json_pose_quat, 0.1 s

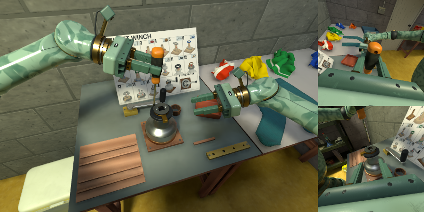R 540 -79 939, -11 96 -27, 99 11 0, 44. L 526 49 1088, 4 -96 -27, -100 -3 -2, 33. Base. Head 6 46. Camera 180 8 1296, 69 7 -72, 10 -100 0
{"right": {"position": [0.540, -0.079, 0.939], "rotation": [0.450, -0.534, -0.593, -0.401], "gripper": 0.044}, "left": {"position": [0.526, 0.049, 1.088], "rotation": [0.415, 0.567, -0.559, 0.440], "gripper": 0.033}, "base": [0.000, 0.000, 0.000], "head": [0.100, 0.797]}

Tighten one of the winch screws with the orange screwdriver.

{"left": {"position": [0.527, 0.049, 1.088], "rotation": [0.380, 0.609, -0.513, 0.471], "gripper": 0.023}, "head": [0.102, 0.797]}
